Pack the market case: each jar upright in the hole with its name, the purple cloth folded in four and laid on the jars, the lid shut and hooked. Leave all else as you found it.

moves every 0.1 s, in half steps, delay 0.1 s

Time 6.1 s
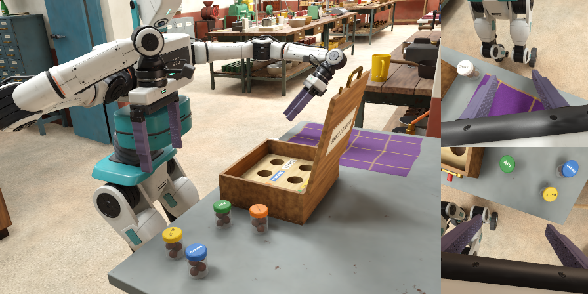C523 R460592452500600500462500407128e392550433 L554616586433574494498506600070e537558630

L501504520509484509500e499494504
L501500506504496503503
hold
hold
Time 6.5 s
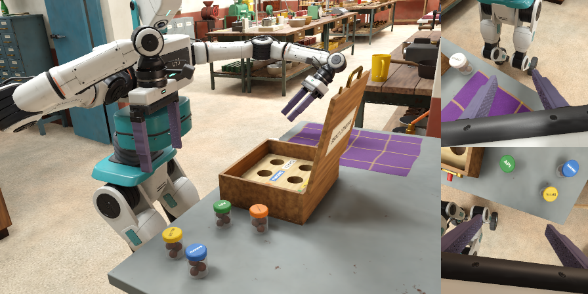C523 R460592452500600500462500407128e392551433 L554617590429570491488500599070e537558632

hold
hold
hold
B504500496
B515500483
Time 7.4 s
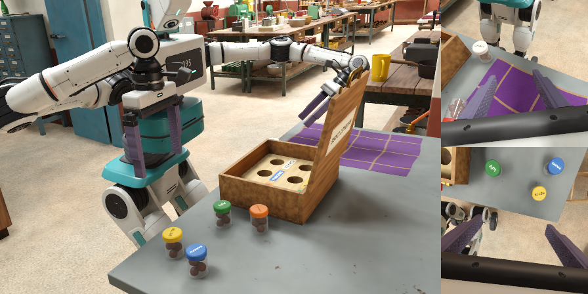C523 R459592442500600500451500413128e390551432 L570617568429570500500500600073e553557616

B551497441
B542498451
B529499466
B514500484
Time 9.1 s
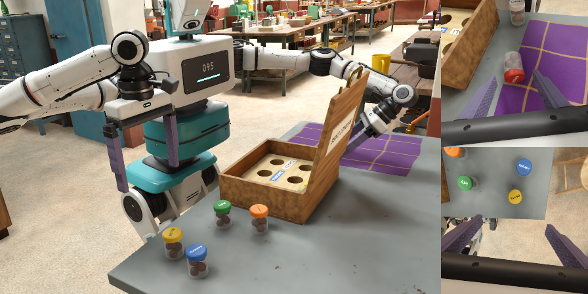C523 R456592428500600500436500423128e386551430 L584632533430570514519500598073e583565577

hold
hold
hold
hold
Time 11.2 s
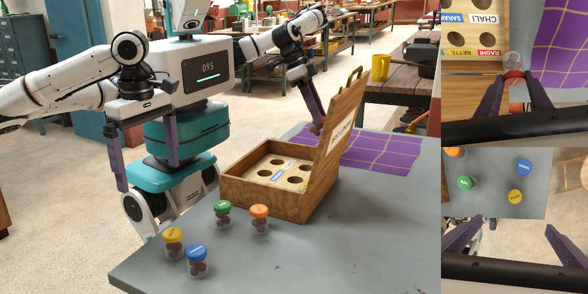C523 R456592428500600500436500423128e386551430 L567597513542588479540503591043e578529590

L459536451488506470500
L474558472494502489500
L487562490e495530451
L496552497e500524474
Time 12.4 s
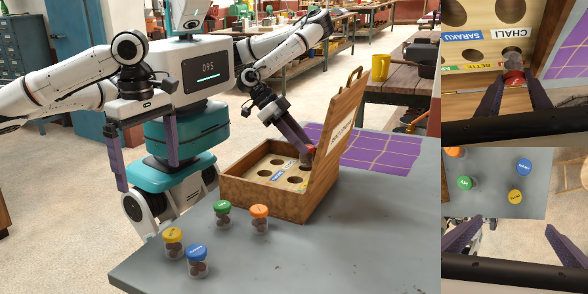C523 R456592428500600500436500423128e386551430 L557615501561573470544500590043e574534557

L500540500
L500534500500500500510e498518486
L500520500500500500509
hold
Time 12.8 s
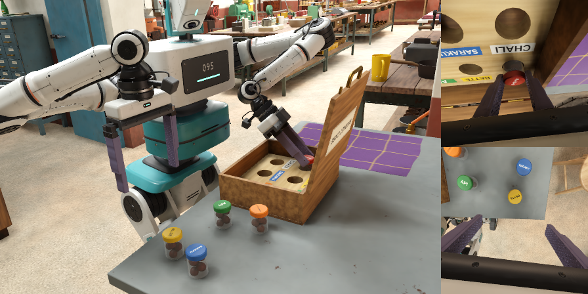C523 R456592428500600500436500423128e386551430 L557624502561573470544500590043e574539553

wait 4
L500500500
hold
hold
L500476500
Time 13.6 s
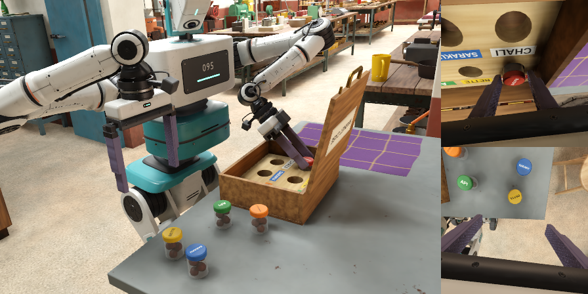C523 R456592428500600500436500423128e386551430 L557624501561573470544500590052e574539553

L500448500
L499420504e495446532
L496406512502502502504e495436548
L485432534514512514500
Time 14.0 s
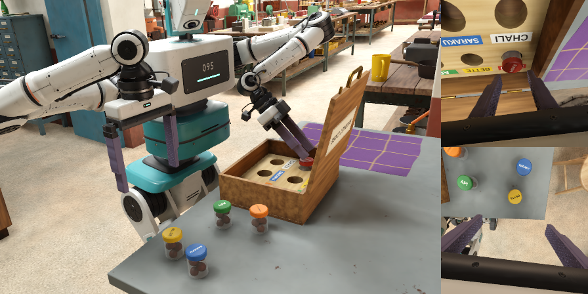C523 R456592428500600500436500423128e386551430 L557614502561573470544500590052e574533557

L474472563528522529508
L467500582537528538500
L462514589540530541505
L457518595540530543500
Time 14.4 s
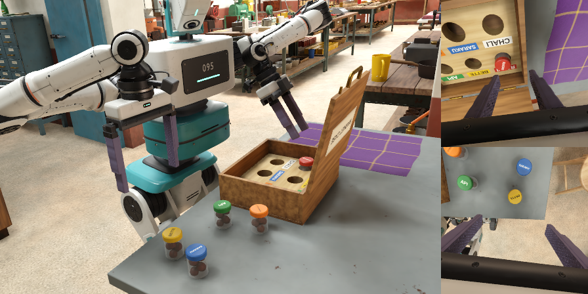C523 R456592428500600500436500423128e386551430 L552605514542588477557494582060e577527578

L457518597540532543504
L459516597542532543500
L462516593542530543503
L465526584539526538500e506530527
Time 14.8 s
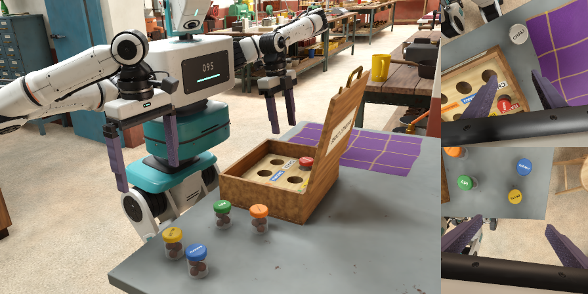C523 R456592428500600500436500423128e386551430 L543608534509600499577494564069e580534596

L473536571532524531500
L483542546519514519500
L492542523
L497528510
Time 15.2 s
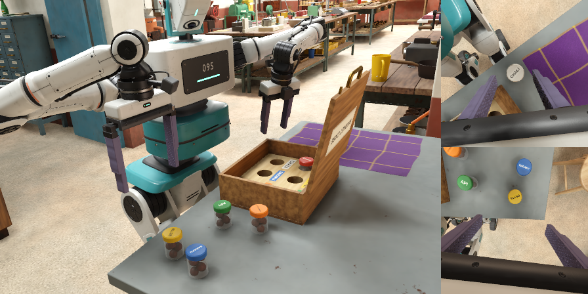C523 R456592428500600500436500423128e386551430 L537615549487597521587501549072e581541601

hold
hold
hold
L502518498
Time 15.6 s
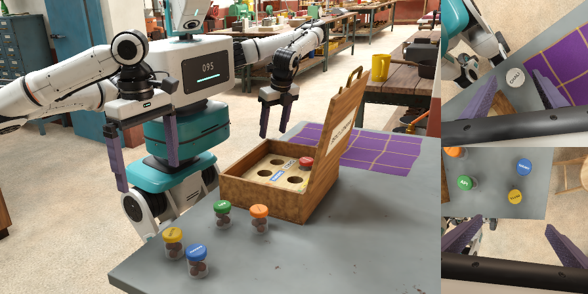C523 R456592428500600500436500423128e386551430 L536619550487597522587500549072e581543601

L502536500
L500542500
L500536500500500500467
L500522500
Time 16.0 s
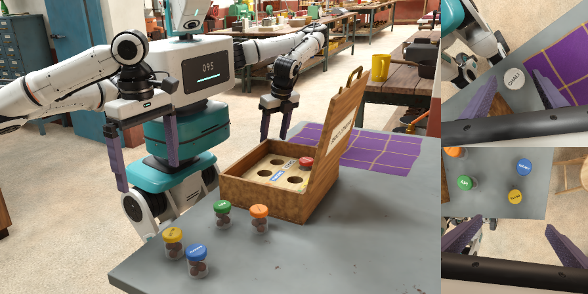C523 R456592428500600500436500423128e386551430 L536626550487597522587500549072e582546600

hold
hold
L500500500
hold
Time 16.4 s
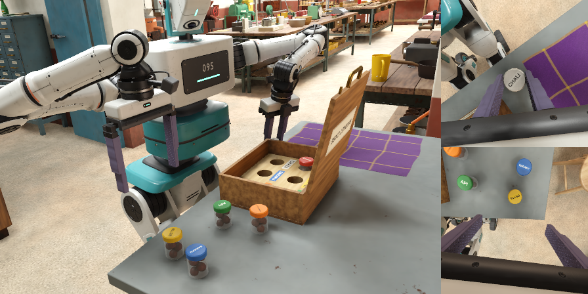C523 R456592428500600500436500423128e386551430 L536628550487597522587500549043e582548599

L500496500
L500474500
L500446500
L500414500e490456513
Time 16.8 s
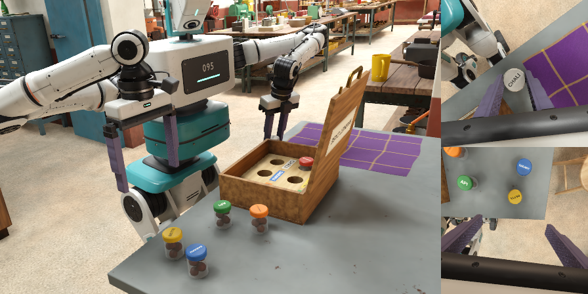C523 R456592428500600500436500423128e386551430 L537624550487597521587500549043e582547600

L499394496e487444506
L498394471
L499412443
L497450411
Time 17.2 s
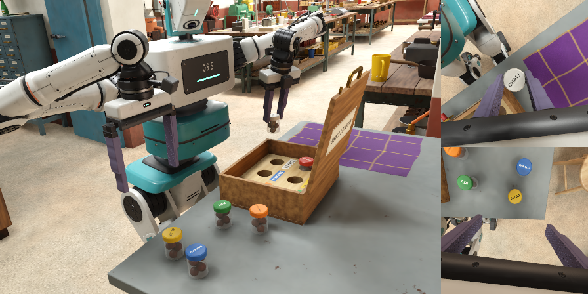C523 R456592428500600500436500423128e386551430 L536602546488597521587500549043e580536600

L495490388500500500500
L496516382e491492385
L496530392e487502399
L497542427e492514432
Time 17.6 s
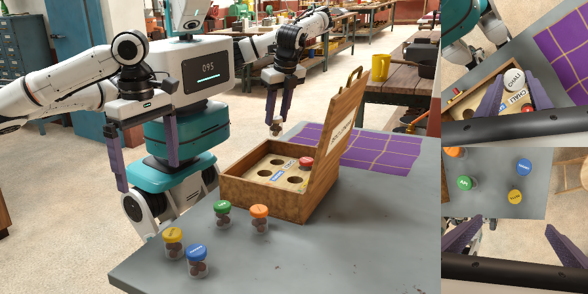C523 R456592428500600500436500423128e386551430 L536600523487597522587500549043e579531578

L499548464
L500532488
hold
L500502498
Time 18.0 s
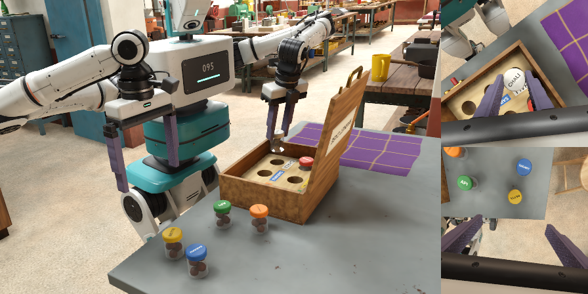C523 R456592428500600500436500423128e386551430 L535608516487597522587500549043e578534568

hold
L500502500
L500516500
L500534500
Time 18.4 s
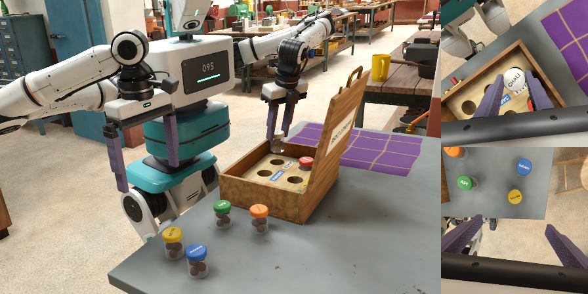C523 R456592428500600500436500423128e386551430 L535608516488597521587500549043e578535568

L500544500
L500546500
L500544500
L500542500
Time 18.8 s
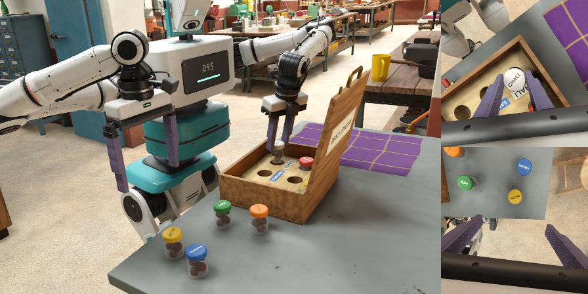C523 R456592428500600500436500423128e386551430 L535618516487597522587500549043e579539566

L500538500
L500532500500500500510
L500518500500500500509
hold
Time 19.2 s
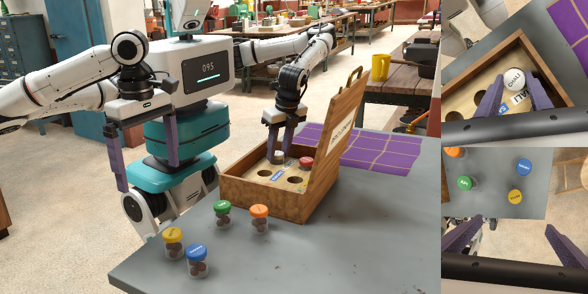C523 R456592428500600500436500423128e386551430 L535626516487597522587500549043e580544565

L500500500
hold
hold
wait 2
R505518497500500500491 L500472500e497478504
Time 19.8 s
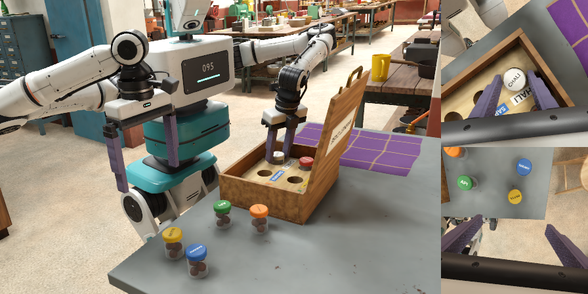C523 R456592428500600500436500423128e386551430 L535626516488597521587500549052e580544565

R511538492500500500471 L502442500
R518560489 L505414505
R524578486500500500460 L514404514500506500500
R527586484500500500460 L539430536496532501500
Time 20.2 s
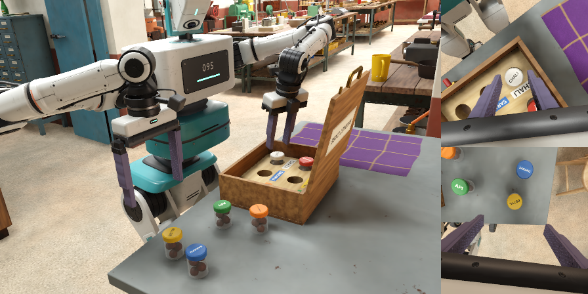C523 R459602426500600500436500423111e386551429 L536612516488597521587500549052e579538567

R525582484498500500471 L562470558491556503500
R520562487e511508492 L576494570491568505500e514514597
R516540490e509512493 L582500575491570505500e508520606
R507520495500500498500e502506498 L582500575491568503500e501526611
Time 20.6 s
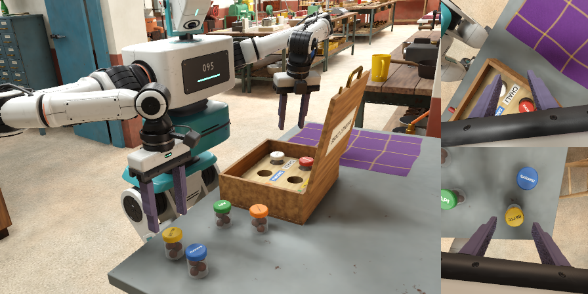C523 R464618423499600500436499423072e389552427 L550605529494598518599505509052e581537584

L582502575490568502500e491530612
L582502575490570502500e481532610
R500500500 L582502575491570503500e473534609
L582502573491570503500e465530600
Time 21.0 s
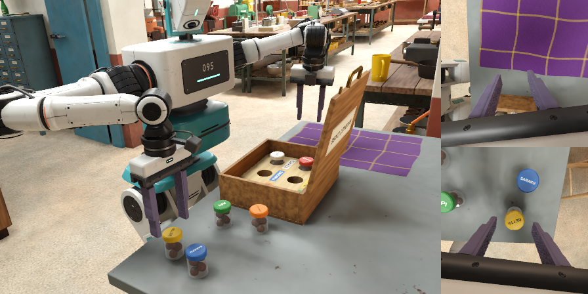C523 R465619422500600500436500423072e390552427 L568605546499599511591506458052e579543609

L582502573490570502500
L580500573490570500500
L576502570492566501500
L560502556494552501500
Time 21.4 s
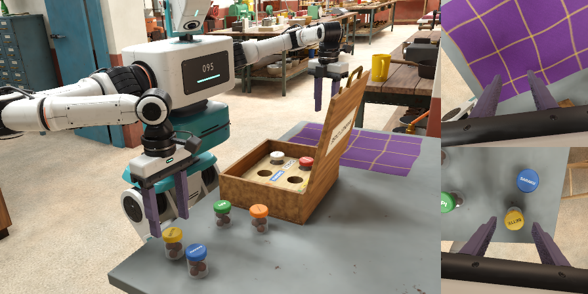C523 R465619422500600500436500423072e390553427 L585605562500600503558502418052e570551630

L541500537496538501500
L522500517498520500500
hold
L500500500
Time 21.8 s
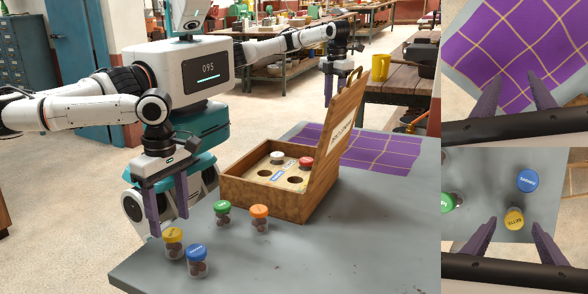C523 R465619422500600500436500423072e390553427 L593606569499600500537500407052e565554637

hold
hold
hold
R500518500
R502536500
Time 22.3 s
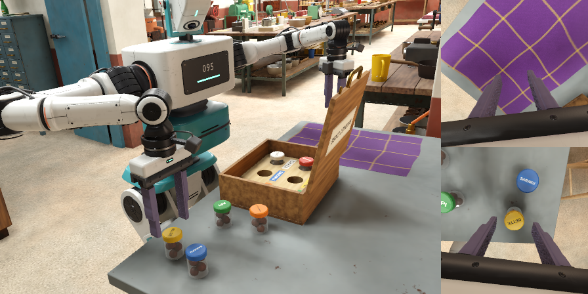C523 R465619422500600500436500423072e390553427 L593606569500600500538500407052e565554637

R502542500
R502536498500500500467
R500522500
hold
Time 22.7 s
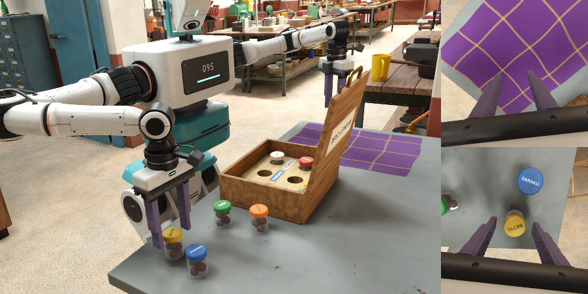C523 R465627422500600500436500423072e391553426 L593606569500600500538500407052e565554637

hold
R500500500
hold
R500496500
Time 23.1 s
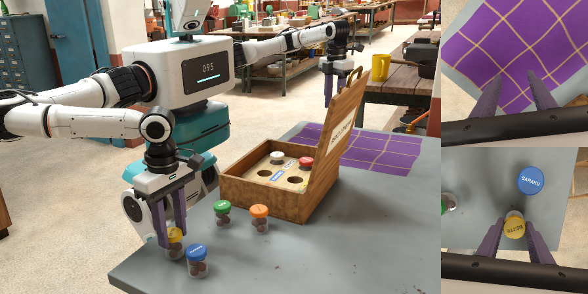C523 R465628422500600500436500423043e391553426 L593606569500600500538500407052e565554637

R500474500
R500446500
R500416500
R504394503
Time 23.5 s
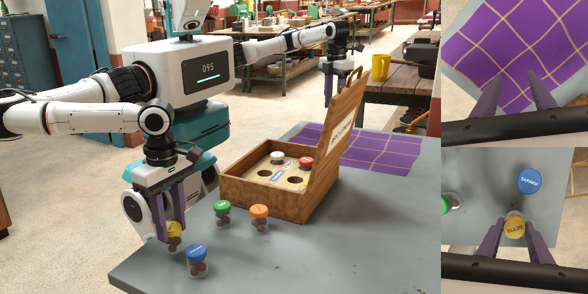C523 R465623422500600500436500423043e390553427 L593606569500600500538500407052e565554637

R522394515
R544410533
R569446553
R587482568e586432479
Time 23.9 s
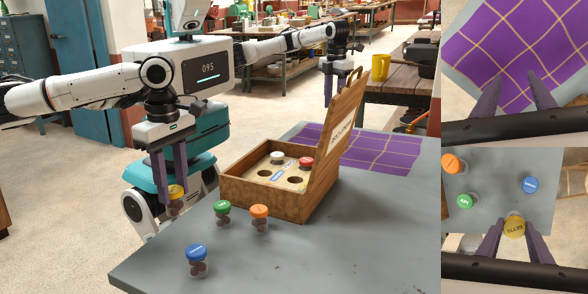C523 R470601426500600500436500423043e396546425 L593606569500600500538500407052e565554637

R594500575
R596502575
R596504575
R598506576e614460507
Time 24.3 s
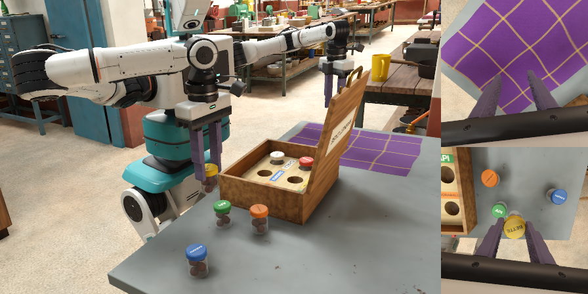C523 R489598441499600499437499423043e418532421 L593606569500600500538500407052e565553637

R598506576e615464517
R596504573e613472525
R596504573e610482533
R598504574e609488541
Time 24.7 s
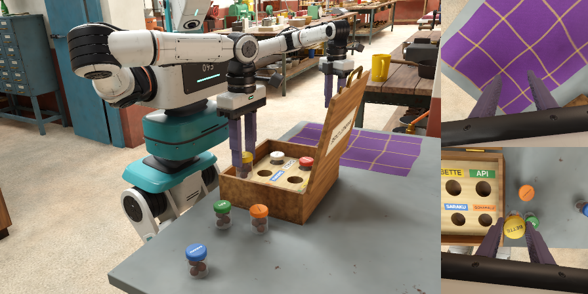C523 R510599458499600500437499423043e444524425 L593606569500600500538500407052e565553637

R598504574e606494548
R598506574e601498556
R594514571
R587524566
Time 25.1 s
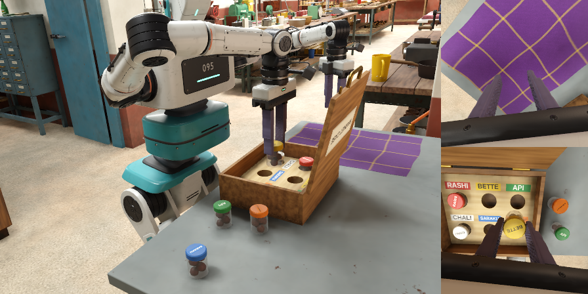C523 R531600474498600500436499423043e468522436 L593606569500600500538500407052e565553637

R560536544
R532542519
R512530502
hold
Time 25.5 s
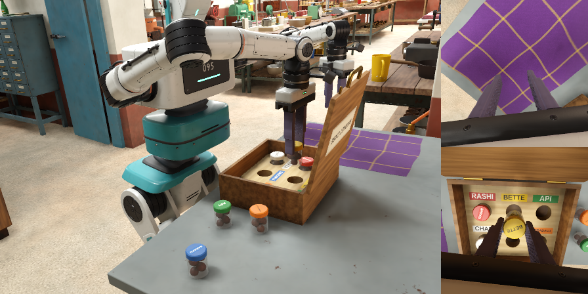C523 R544607484499600500436499423043e482527444 L593606569500600500538500407052e565553637

hold
hold
R500518500
R500534500
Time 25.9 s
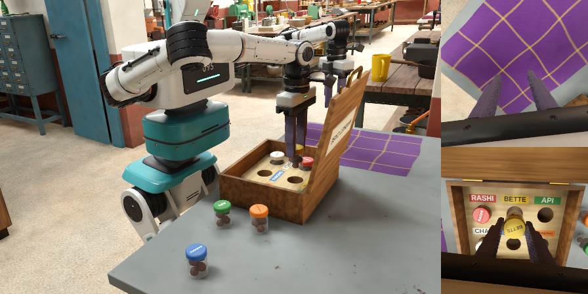C523 R544609484500600500436500423043e482528444 L593606569500600500538500407052e565553637

R500544500
R500546500
R500546500e506514499
R500542500
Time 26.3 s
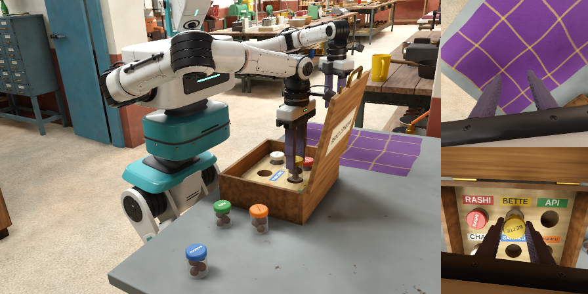C523 R544619484499600500437500423043e484532444 L593606569500600500538500407052e565553637

R500536500
R500532500500500500510
R500518500500500500509
R500506500
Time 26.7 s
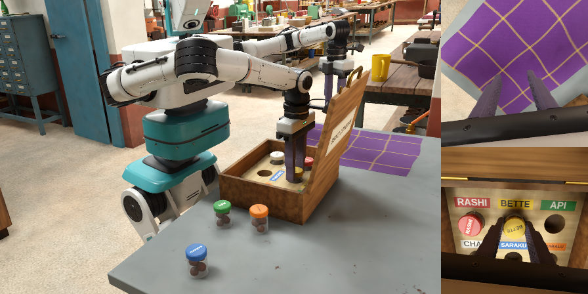C523 R544626484499600500436500423043e485535444 L593606569500600500538500407052e565553637

hold
hold
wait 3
R500476500
R500448498
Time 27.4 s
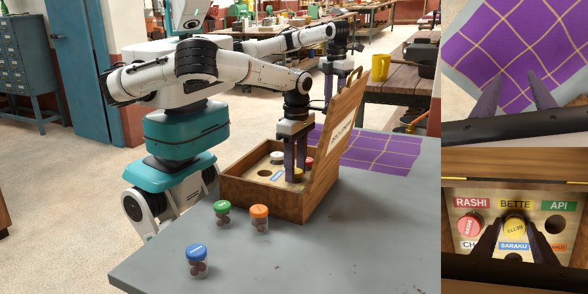C523 R544626484500600500436500423052e485536444 L593606569500600500538500407052e565553637

R496418497
R489406492500500500504
R460428472e449458474
R427466450500500500508e426470452
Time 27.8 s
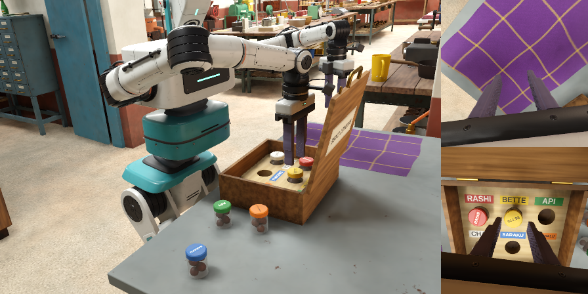C523 R543611483500600500436500423052e481529443 L593606569500600500538500407052e565553637

R408494438e412486442
R405506435500500502504
R405510435500500502500
R405510433500500502505
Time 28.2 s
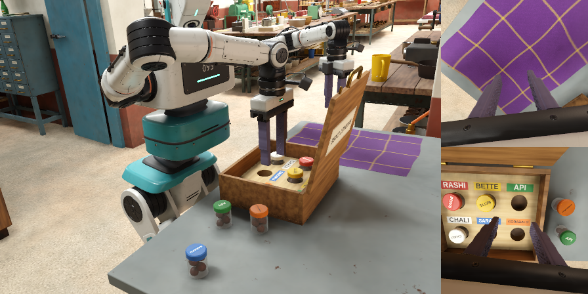C523 R525607471501600500436500423064e463525431 L593606569500600500538500407052e565553637

R403510433e393514461
R405514435500500502503e389518469
R412526440e398528476
R423540448
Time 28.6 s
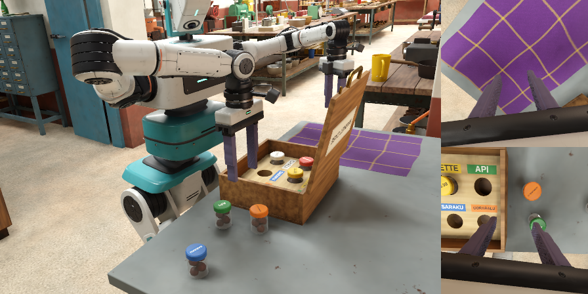C523 R504609457501600500437501423072e438528422 L593606569500600500538500407052e565553637

R449548466
R476546484
R495528495
hold
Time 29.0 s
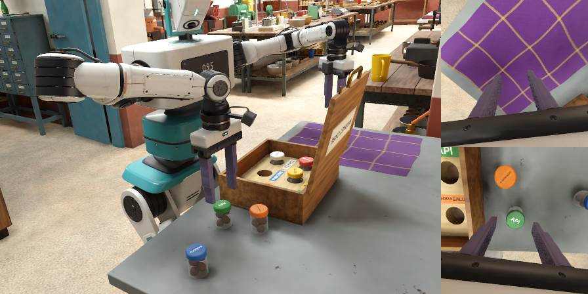C523 R493618449500600500437500423072e425536419 L593606569500600500538500407052e565553637

R500500500
hold
R500502500
R500518500
R500534500
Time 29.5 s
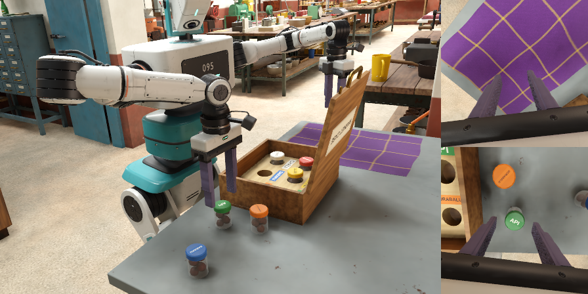C523 R493620449500600500436500423072e426536419 L593606569500600500538500407052e565553637

R500540498
R500538498500500500467
R500524500
hold
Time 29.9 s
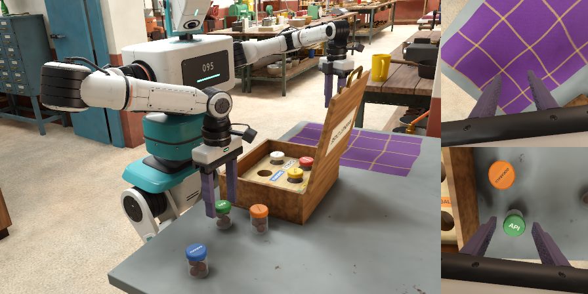C523 R492628449500600500436500423072e427539418 L593606569500600500538500407052e565553637

hold
hold
hold
R500496500
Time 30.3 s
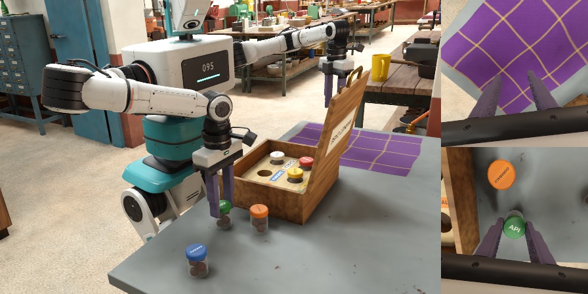C523 R493629449500600500436500423043e428540418 L593606569500600500538500407052e565553637

R500476500e493486503
R500450500e489474506
R502420500e484468510
R504398503e486462512
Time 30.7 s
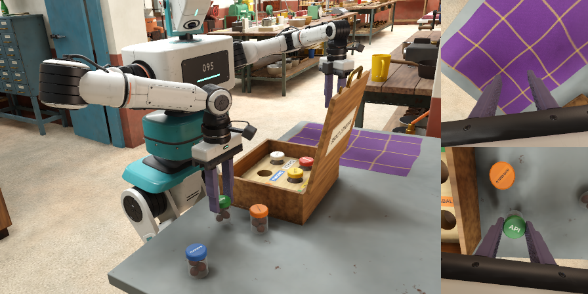C523 R492623449500600500437500423043e426537419 L593606569500600500538500407052e565553637

R519394509e508458513
R540408518e538454516
R570444531e576458518
R595480541e604468522
